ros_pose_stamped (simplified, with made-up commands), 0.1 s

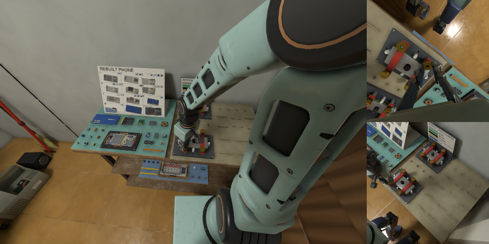R 334 128 79, 5 5 -100, -74 67 0, 25. Base. Head 0 49. Camera -2 135 639, 66 0 -75, 0 -100 0
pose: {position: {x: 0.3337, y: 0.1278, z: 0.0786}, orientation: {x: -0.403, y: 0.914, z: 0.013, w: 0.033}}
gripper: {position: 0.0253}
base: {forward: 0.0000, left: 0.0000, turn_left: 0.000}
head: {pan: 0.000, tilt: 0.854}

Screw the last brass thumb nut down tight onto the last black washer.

pose: {position: {x: 0.3347, y: 0.1268, z: 0.0786}, orientation: {x: -0.148, y: 0.988, z: 0.007, w: 0.037}}
gripper: {position: 0.0199}
base: {forward: 0.0000, left: -0.0001, turn_left: 0.000}
